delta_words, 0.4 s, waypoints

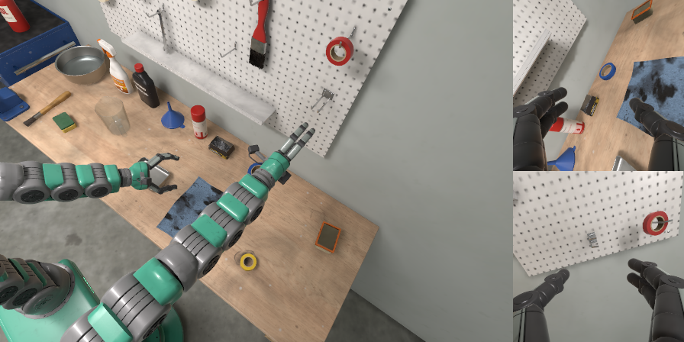R 167 582 455, 63 -7 78, 12 -98 -18, 84, tips 0 -51 146, 12 50 147, -12 50 147. L -222 857 493, 80 43 41, -3 72 -70, 89, tips 0 54 145, 12 -53 147, -12 -53 147. Camera 1105, 7 85 51, 100 -8 0

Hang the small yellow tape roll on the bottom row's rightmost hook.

R left 23 down 109 near 63 tipnear 16 tipleft 21t500500500i500500500m500500500 L right 0 tipaway 0 open 1t500499500i500500500m500500500
